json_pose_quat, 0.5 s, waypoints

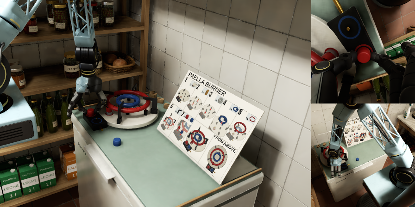R 498 296 914, 2 0 -100, -86 52 -2, 25, tips 0 -24 173, 30 94 176, 0 25 176, -30 94 177. Base. Camera 20 -906 1623, 51 73 -46, 83 -55 5
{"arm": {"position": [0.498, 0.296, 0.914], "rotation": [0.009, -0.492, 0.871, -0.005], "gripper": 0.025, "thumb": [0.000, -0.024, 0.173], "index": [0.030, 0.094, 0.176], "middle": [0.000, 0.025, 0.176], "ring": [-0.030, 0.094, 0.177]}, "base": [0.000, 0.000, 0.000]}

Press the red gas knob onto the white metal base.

{"arm": {"position": [0.496, 0.296, 0.913], "rotation": [0.004, -0.492, 0.870, -0.002], "gripper": 0.012, "thumb": [0.000, -0.020, 0.174], "index": [0.030, 0.092, 0.177], "middle": [0.000, 0.014, 0.174], "ring": [-0.030, 0.092, 0.177]}}
